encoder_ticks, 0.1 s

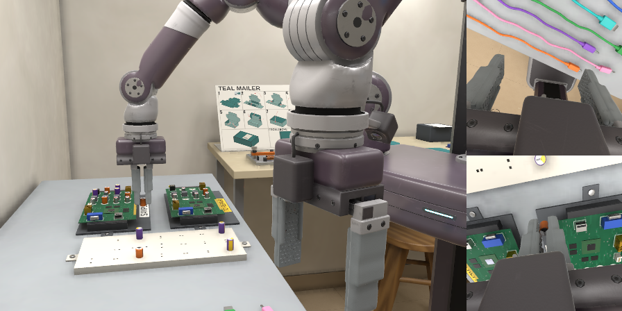R joints 31 30 23 88 1 39 -104, 429 -404 62, 1 1 -100, 96 -29 0, 11. L joints -6 14 22 101 0 43 6, 429 149 132, 0 0 -100, 0 -100 0, 94. Torso joints 656. Base. Camera 687 447 319, -47 -86 -19, -88 48 0
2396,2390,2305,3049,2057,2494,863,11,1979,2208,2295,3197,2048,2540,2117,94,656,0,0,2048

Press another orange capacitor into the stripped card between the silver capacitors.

2495,2351,2325,3096,2049,2469,771,0,1978,2209,2295,3197,2047,2540,2118,94,656,0,0,2048
